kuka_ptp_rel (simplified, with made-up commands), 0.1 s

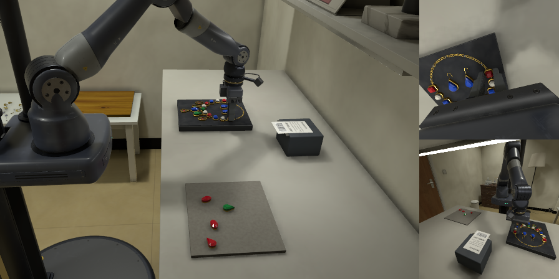R joints -23 58 65 0 57 24, 573 222 865, 0 0 -100, -2 -100 0, 21. Torso joints 526. Base. Camera 335 -870 1428, 13 85 -51, 99 -12 4

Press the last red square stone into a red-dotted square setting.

PTP_REL {A1 0.01, A2 0.01, A3 -0.06, A4 0.00, A5 0.05, A6 -0.01}
GRIP(24.6)
